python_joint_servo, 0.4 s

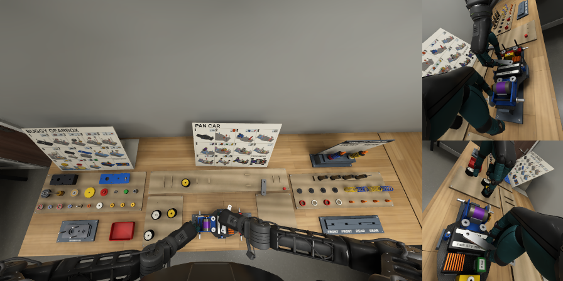R joints 2 54 -81 127 -4 -38 21, 129 -71 81, 2 -2 -100, 36 93 -1, 11, tips 15 32 124, 24 57 125, 6 58 125, -10 42 57. L joints -8 60 -83 134 -30 -44 47, 80 93 111, 0 0 -100, -58 82 0, 37, tips 15 -11 124, 15 -83 125, 6 -44 74, -10 -40 66. Torso joints 657. Base. Head 0 69. Camera 216 0 887, 36 0 -93, 0 -100 0
right.servo_j([0.035, 0.947, -1.417, 2.212, -0.077, -0.672, 0.360])
right.gripper.move(0.011)
right.move_thumb(0.015, 0.032, 0.124)
right.move_index(0.024, 0.057, 0.125)
right.move_middle(0.006, 0.058, 0.125)
right.move_ring(-0.010, 0.042, 0.057)
left.servo_j([-0.143, 1.051, -1.448, 2.338, -0.515, -0.775, 0.821])
left.gripper.move(0.037)
left.move_thumb(0.015, -0.011, 0.124)
left.move_index(0.015, -0.083, 0.125)
left.move_middle(0.006, -0.044, 0.074)
left.move_ring(-0.010, -0.040, 0.066)
torso.move(0.657)
base.move(0.000, 0.000, 0.000)
head.move(-0.002, 1.201)

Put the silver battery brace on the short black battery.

right.servo_j([0.307, 0.887, -1.666, 2.167, 0.255, -0.633, -0.025])
right.gripper.move(0.000)
right.move_thumb(0.016, 0.050, 0.118)
right.move_index(0.022, 0.049, 0.122)
right.move_middle(0.005, 0.050, 0.121)
right.move_ring(-0.010, 0.043, 0.056)
left.servo_j([-0.142, 1.050, -1.448, 2.337, -0.514, -0.774, 0.821])
left.move_thumb(0.015, -0.012, 0.124)
head.move(-0.005, 1.201)
